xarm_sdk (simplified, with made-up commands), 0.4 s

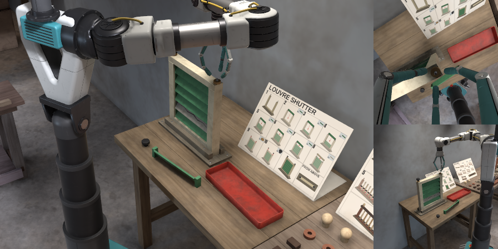R 508 -272 393, 0 0 -100, -99 -13 0, 44, tips 0 -28 199, 24 14 199, -24 14 200. Base. Camera -870 -965 1206, 71 42 -56, 52 -86 0
arm.set_servo_cartesian([508.0, -272.5, 393.2, -179.9, -0.1, -82.7])
arm.set_gripper_position(212)
arm.move_thumb(0.0, -28.2, 199.4)
arm.move_index(24.4, 14.0, 199.2)
arm.move_middle(-24.4, 14.2, 199.6)
base.move(0.0, 0.0, 0.0)

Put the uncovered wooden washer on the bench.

arm.set_servo_cartesian([508.1, -271.5, 362.1, -180.1, -0.1, -82.8])
arm.set_gripper_position(211)
arm.move_thumb(0.0, -28.4, 199.5)
arm.move_index(24.7, 14.1, 199.3)
arm.move_middle(-24.1, 14.3, 199.1)
base.move(0.1, 0.0, 0.0)
